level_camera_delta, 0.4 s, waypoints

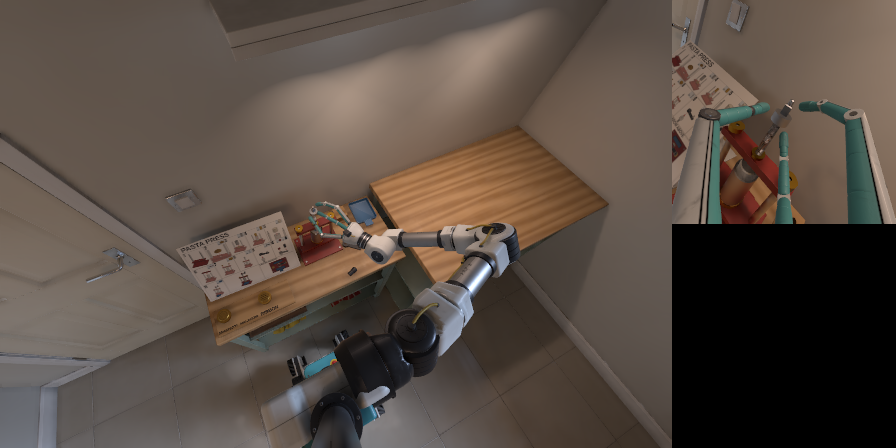R -80 896 553, -82 3 57, 57 -1 82, 52, tips 0 -32 200, 29 16 200, -29 16 199. Camera 1211, 0 87 49, 100 0 0

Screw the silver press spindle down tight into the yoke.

R509488496450507498497t500501500i498499500m501500500
